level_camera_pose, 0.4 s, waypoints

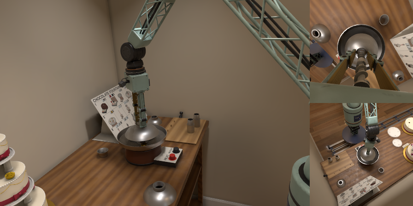R -105 460 1063, 0 100 0, -40 0 92, 49. Camera 665, -2 33 94, 100 7 0
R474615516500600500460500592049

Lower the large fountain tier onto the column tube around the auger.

R474615516500600501460500592064
